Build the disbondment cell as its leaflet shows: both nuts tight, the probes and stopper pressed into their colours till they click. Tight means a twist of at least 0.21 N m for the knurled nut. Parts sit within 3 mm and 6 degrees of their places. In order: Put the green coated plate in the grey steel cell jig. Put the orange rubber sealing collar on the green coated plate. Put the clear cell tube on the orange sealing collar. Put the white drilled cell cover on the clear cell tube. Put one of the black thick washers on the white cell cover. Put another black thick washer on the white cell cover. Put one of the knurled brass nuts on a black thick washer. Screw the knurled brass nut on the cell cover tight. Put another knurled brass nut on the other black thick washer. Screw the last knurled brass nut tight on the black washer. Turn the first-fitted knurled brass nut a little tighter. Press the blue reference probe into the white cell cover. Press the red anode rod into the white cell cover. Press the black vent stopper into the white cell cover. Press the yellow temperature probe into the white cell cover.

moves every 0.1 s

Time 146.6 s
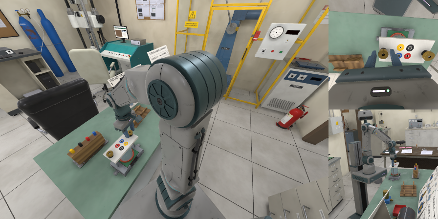C541 R451625337500600500474500403040e506523285

R500499500500447500500e505500504
R500500500500447500500
R500500500500447500500e505501505
R501500500500447500500
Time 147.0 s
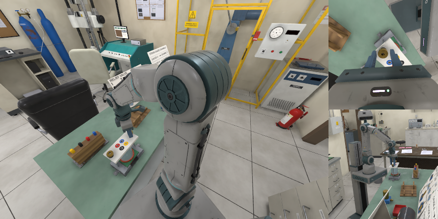C541 R451625337500600500549500413040e509523287

R500500500500447500500
R499501500500447500500
R500501501500447499500
R500500500500447499500
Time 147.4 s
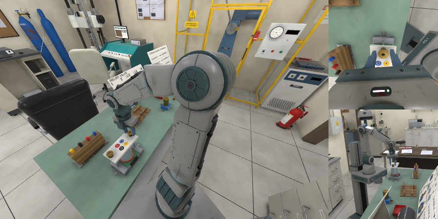C541 R451625337500600500593500464040e518525297

R500500500499447500500
R500500500499448500500
R500501500500448500500e524521540
R499501500500447500500
